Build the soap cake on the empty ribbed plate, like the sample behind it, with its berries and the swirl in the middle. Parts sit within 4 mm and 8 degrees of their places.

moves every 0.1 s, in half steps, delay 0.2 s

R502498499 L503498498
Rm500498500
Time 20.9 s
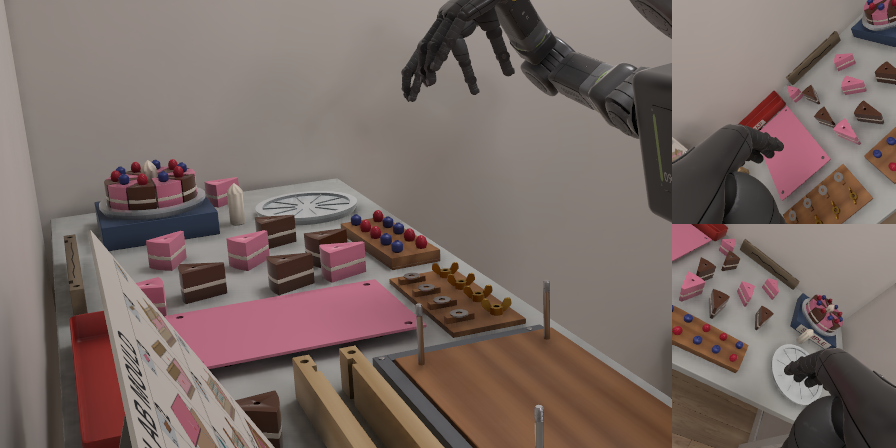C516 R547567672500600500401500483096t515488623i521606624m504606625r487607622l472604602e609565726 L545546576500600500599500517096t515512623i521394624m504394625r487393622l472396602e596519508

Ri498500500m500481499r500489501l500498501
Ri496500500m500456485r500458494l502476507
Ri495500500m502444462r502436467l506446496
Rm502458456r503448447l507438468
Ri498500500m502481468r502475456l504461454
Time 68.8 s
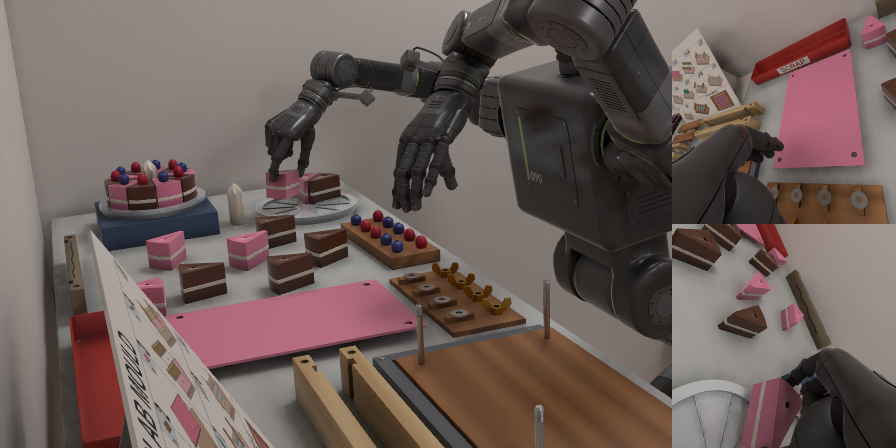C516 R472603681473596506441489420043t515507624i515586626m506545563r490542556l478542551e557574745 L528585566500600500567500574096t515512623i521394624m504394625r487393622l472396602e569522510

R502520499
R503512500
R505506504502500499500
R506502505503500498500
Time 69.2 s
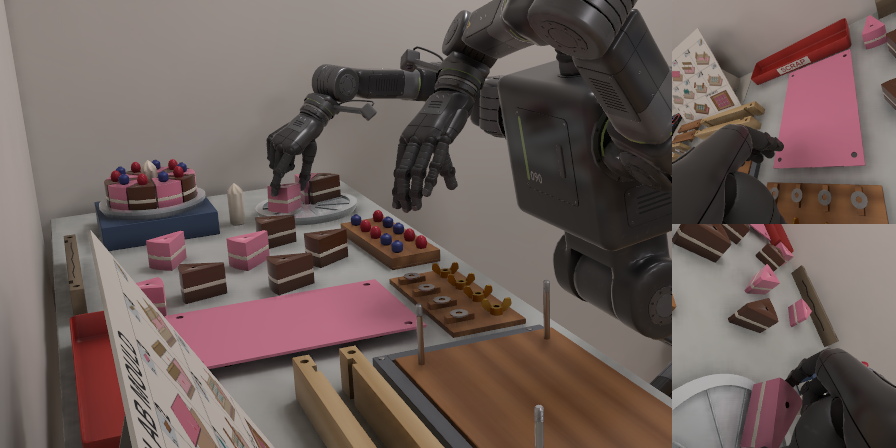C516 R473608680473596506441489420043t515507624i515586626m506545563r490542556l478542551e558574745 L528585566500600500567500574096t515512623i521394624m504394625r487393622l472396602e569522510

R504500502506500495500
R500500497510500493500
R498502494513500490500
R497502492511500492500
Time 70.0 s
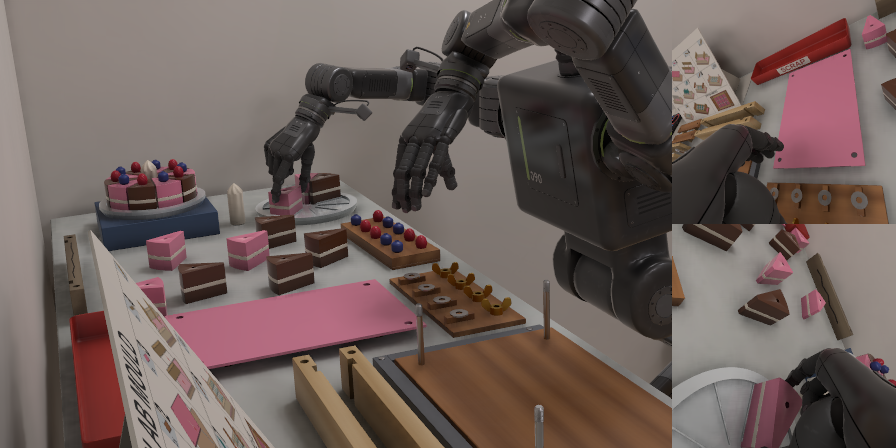C516 R473610681479597514441499419043t515507624i515586626m506545563r490542556l478542551e553574744 L528585565500600500567500574096t515512623i521394624m504394625r487393622l472396602e569522510

hold
hold
hold
R500498497
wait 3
Rt500506500i500494500
Rt501500500i501500500
Rt500499500i500501500
Rt500498500i500502500
Rt500498500i500502500
Rt500497500i500503500
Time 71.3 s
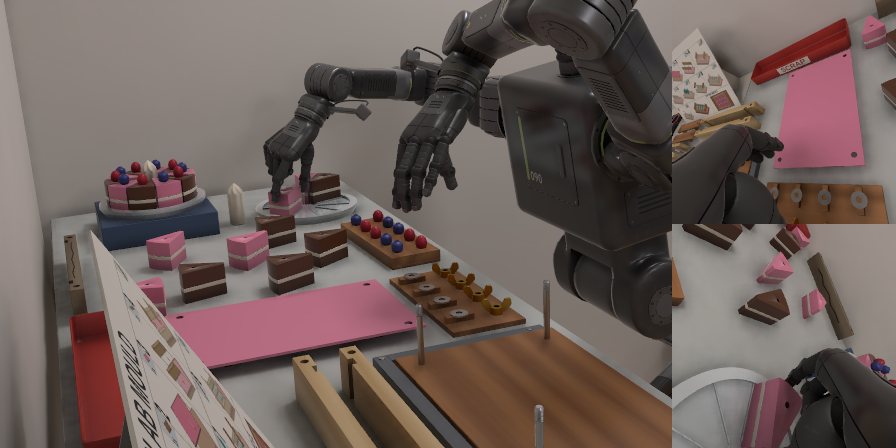C516 R472610681480597515441500419047t516505624i515588626m506545563r490542556l478542551e553574744 L528585566500600500567500574096t515512623i521394624m504394625r487393622l472396602e569522510

Rt500496500i500504500m500499504r500500503l501498502
Rm500498507r500499504l500499503
Ri500502500m500498508r500498508l501498506
Ri500501500m500500506l500499503
Ri500501500m500501504
Rm500501503r500500502l501499503
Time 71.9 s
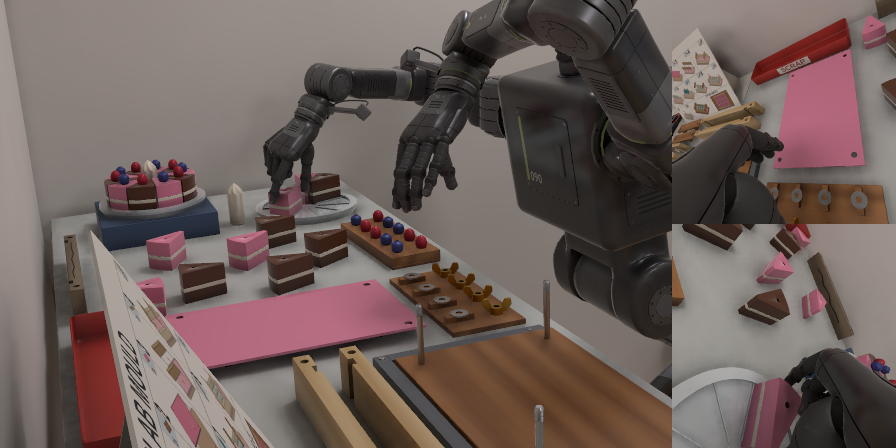C516 R472610681480597515441500419051t516501624i515592626m506543569r490541560l478541554e553574744 L528585566500600500567500574096t515512623i521394624m504394625r487393622l472396602e569522510

Rr500500502
hold
R502492499
R503480498l500500501
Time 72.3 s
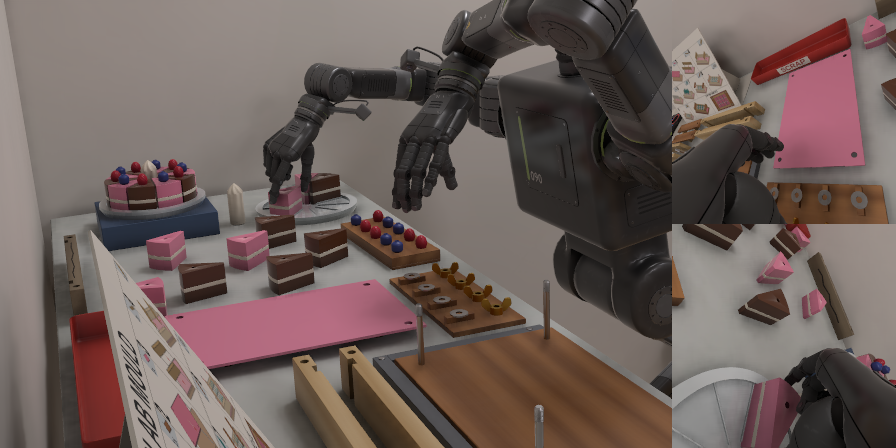C516 R472610681480597515441500419052t516501624i515592626m506544574r490540565l479539558e553574744 L528585566500600500567500574096t515512623i521394624m504394625r487393622l472396602e569522510

R494466489
R481452474498498497500
R456454448496498495500t500496500i500505499
R433470420494496492500
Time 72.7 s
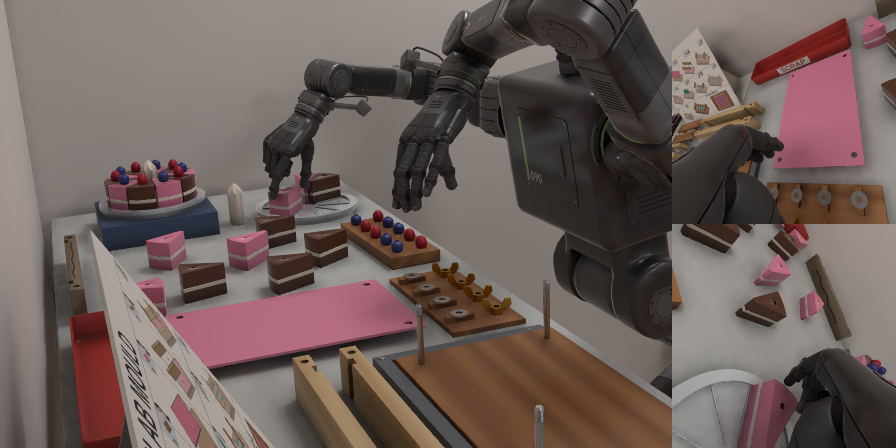C516 R472607680480597515441500419052t516501624i515592626m506544574r490540566l479539559e552573744 L528585566500600500567500574096t515512623i521394624m504394625r487393622l472396602e569522510

R418488399493494490500i500504500
R409498391492494489500e376488423
R407498387492494489500e383484413
R407498387493494490500e390486402
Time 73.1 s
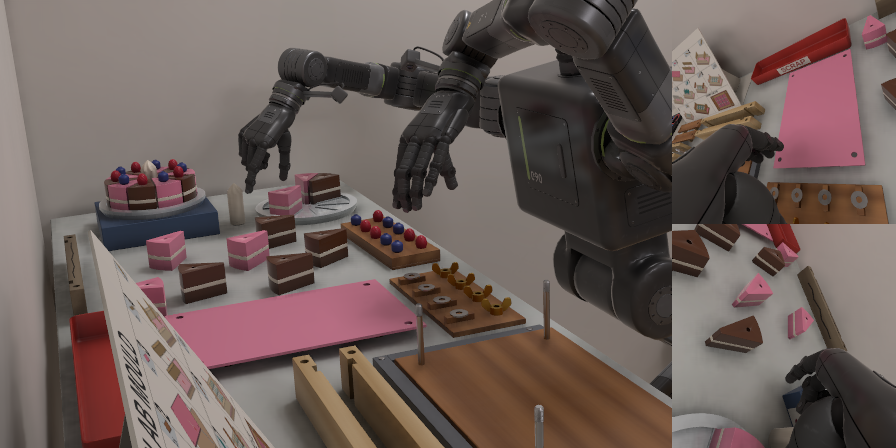C516 R461602667485598511443500418059t515497624i515597625m506544574r490540566l479539559e534572736 L528585566500600500567500574096t515512623i521394624m504394625r487393622l472396602e569522510

R408500386493492490500e397492392
R408504386493492490500e409496383
R409504391493494490500e417496375
R415502399491496492500e430498372
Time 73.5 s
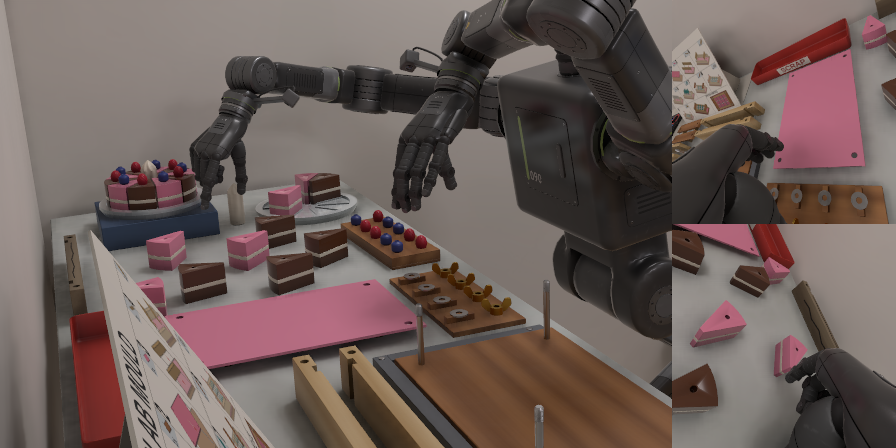C516 R444602645492600506447501415059t515497624i515597626m506544574r490540566l479539559e512570717 L528585565500600500567500574096t515512623i521394624m504394625r487393622l472396602e569522511

R436504420494496492500
R459498448
R481498474
R494496492498500501500
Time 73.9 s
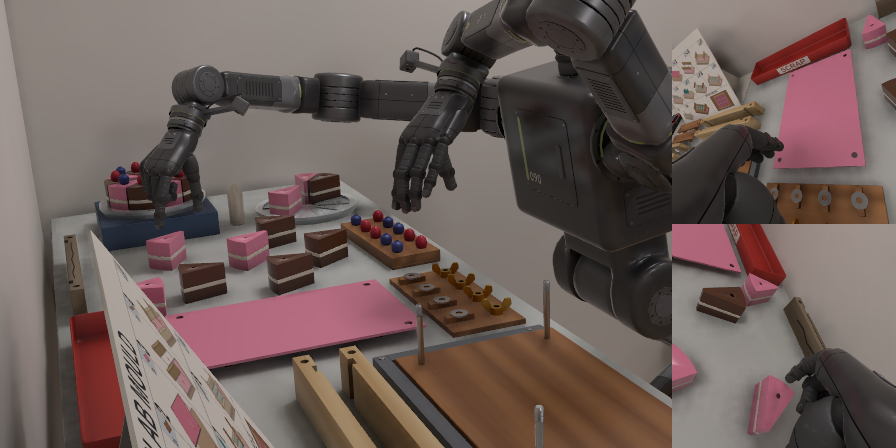C516 R428603626500600501450501413059t516497624i515597626m506544574r490540566l479539560e498569694 L528585565500600500567500574096t515512623i521394624m504394625r487393622l472396602e569521511

hold
R501498502
hold
hold
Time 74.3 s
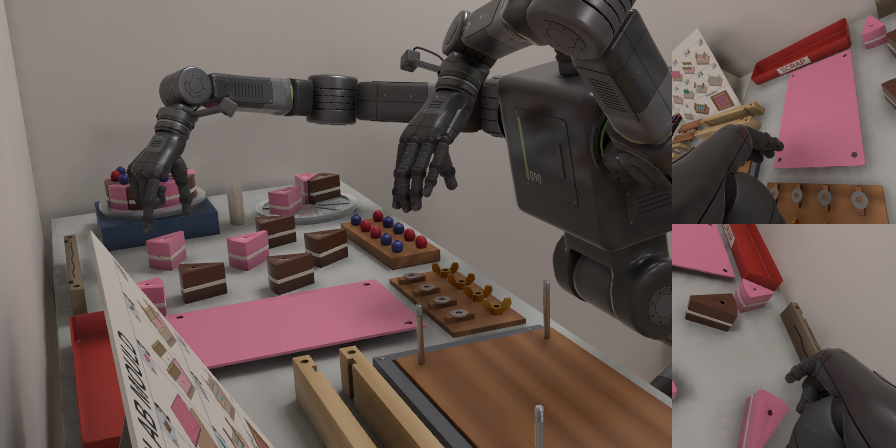C516 R425603623500600500451500413059t516497624i515597626m506544574r490540566l479539560e497569689 L528585566500600500567500574096t515512623i521394624m504394625r487393622l472396602e569521511

hold
R503496500
hold
hold
R503496500
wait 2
R502510499
R500522500t500503500i500498500
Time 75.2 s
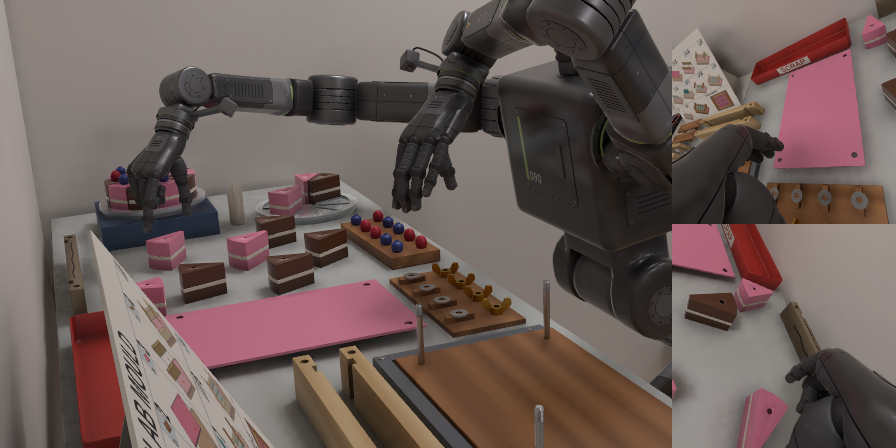C516 R425603623500600500451500413059t516497624i515597626m506544574r490540566l479539560e497569689 L528585565500600500567500574096t515512623i521394624m504394625r487393622l472396602e569521511

R501536502t500504501
R503538500t500509501i500493501m500500499r500501498l500501499
R503534500t500501500i500501500m500500501r500501500l501500500
R503522500t500504500i500497500m500500499r500500499
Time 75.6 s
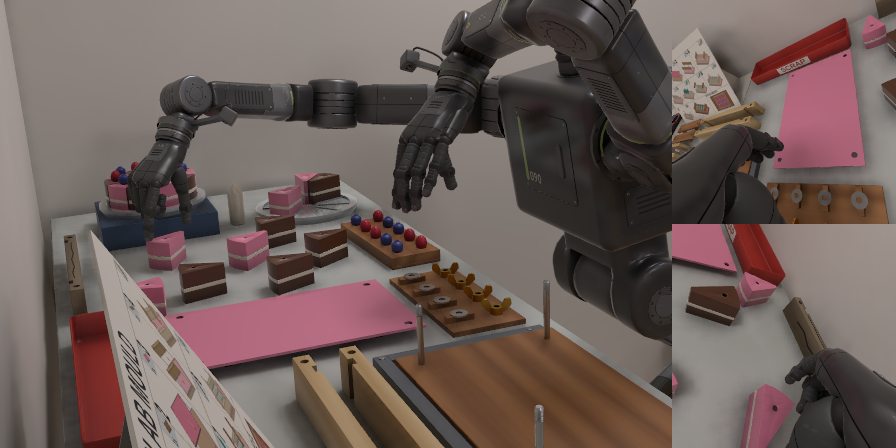C516 R425608623500600500451500413055t515500625i515595626m506544574r490540566l479539559e497571689 L528585565500600500567500574096t515512623i521394624m504394625r487393622l472396602e569521511

R502510499t499497499i500501499m500500501r500500501l500500501
Rt500502500i500498500
Rt500497500i500501500
Rt500502500i500498500
